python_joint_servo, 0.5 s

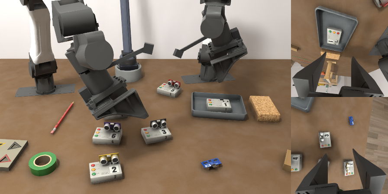R joints 24 22 87 51 70 103, 437 -25 126, 16 45 -88, 95 18 27, 75. L joints 24 -14 119 80 115 101, 250 248 111, 10 41 -91, -97 25 0, 75. Camera 1000 -105 480, -86 15 -49, 17 99 0
right.servo_j([0.417, 0.385, 1.515, 0.883, 1.219, 1.805])
right.gripper.move(0.075)
left.servo_j([0.425, -0.252, 2.076, 1.399, 1.999, 1.756])
left.gripper.move(0.075)

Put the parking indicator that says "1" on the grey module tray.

finish()
